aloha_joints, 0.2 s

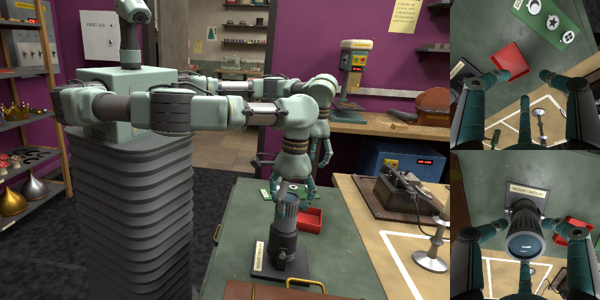R joints 97 7 -99 62 -113 104 109, 597 -18 184, 0 0 -100, -5 100 0, 66, tips 0 -41 147, 35 20 147, -36 21 147. L joints 91 40 -82 81 -132 122 103, 571 270 207, 0 0 -100, -23 97 0, 56, tips 0 36 147, 31 -18 147, -31 -18 147. Torso joints 428. Base. Camera 792 -657 566, -49 80 -35, 85 53 4
[1.595, 0.697, -1.436, 1.418, -2.311, 2.131, 1.793, 0.39, 0.000, 0.036, 0.147, 0.031, -0.018, 0.147, -0.031, -0.018, 0.147, 1.697, 0.114, -1.722, 1.076, -1.968, 1.816, 1.902, 0.46, 0.000, -0.041, 0.147, 0.035, 0.020, 0.147, -0.036, 0.021, 0.147, 0.428, 0.000, 0.000, 0.000]

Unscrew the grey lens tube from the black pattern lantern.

[1.596, 0.697, -1.436, 1.418, -2.311, 2.131, 1.792, 0.39, 0.000, 0.036, 0.147, 0.031, -0.018, 0.147, -0.031, -0.018, 0.147, 1.665, 0.116, -1.652, 1.077, -2.060, 1.877, 2.579, 0.39, 0.000, -0.035, 0.147, 0.031, 0.018, 0.147, -0.031, 0.018, 0.147, 0.428, 0.000, 0.000, 0.000]
